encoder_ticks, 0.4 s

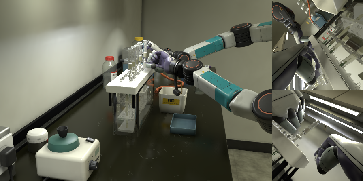R joints 79 37 -98 66 -92 -32 169, 773 -133 215, 84 37 -39, 28 31 91, 0, tips 22 45 80, 18 50 119, 6 37 87, -9 31 78, -20 32 71. L joints 50 17 -53 83 -23 -19 -25, 723 -24 214, 99 12 10, -12 99 -1, 0, tips 18 -39 104, 20 -53 102, 7 -33 78, -8 -30 70, -17 -31 62. Torso joints 474. Camera 495 1062 441, 21 -93 -29, -97 -23 1
2941,2464,934,2798,1007,1680,3969,0,22,45,80,18,50,119,6,37,87,-9,31,78,-20,32,71,2617,2246,1441,2993,1785,1837,1760,0,18,-39,104,20,-53,102,7,-33,78,-8,-30,70,-17,-31,62,474

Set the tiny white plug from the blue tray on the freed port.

2941,2466,935,2801,1008,1680,3967,0,22,45,80,18,49,119,7,36,87,-9,31,78,-19,32,71,2592,2226,1477,2989,1762,1855,1775,0,18,-41,102,20,-51,101,7,-33,78,-8,-30,69,-17,-31,63,474
